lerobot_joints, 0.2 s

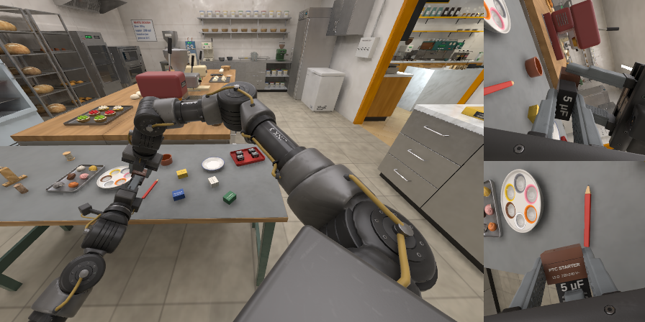R joints 105 22 -107 79 -54 -3 12, 725 -141 987, 51 22 -84, -54 -67 -50, 44. L joints 49 6 -62 84 9 -25 -79, 693 -114 978, 78 -63 0, -32 -39 87, 19. Torso joints 679. Camera 111 -63 1391, 56 -58 -59, -72 -69 0
{"right_j1.pos": 105.1, "right_j2.pos": 21.8, "right_j3.pos": -106.7, "right_j4.pos": 78.5, "right_j5.pos": -54.4, "right_j6.pos": -3.3, "right_j7.pos": 12.0, "right_grip.pos": 40, "left_j1.pos": 48.5, "left_j2.pos": 6.1, "left_j3.pos": -62.4, "left_j4.pos": 84.2, "left_j5.pos": 8.7, "left_j6.pos": -24.9, "left_j7.pos": -79.1, "left_grip.pos": 18, "t1.pos": 679.0}

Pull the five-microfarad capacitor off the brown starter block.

{"right_j1.pos": 105.1, "right_j2.pos": 21.8, "right_j3.pos": -106.7, "right_j4.pos": 78.5, "right_j5.pos": -54.5, "right_j6.pos": -3.2, "right_j7.pos": 12.0, "right_grip.pos": 31, "left_j1.pos": 48.5, "left_j2.pos": 6.2, "left_j3.pos": -62.3, "left_j4.pos": 84.3, "left_j5.pos": 8.7, "left_j6.pos": -25.0, "left_j7.pos": -79.1, "left_grip.pos": 0, "t1.pos": 679.0}
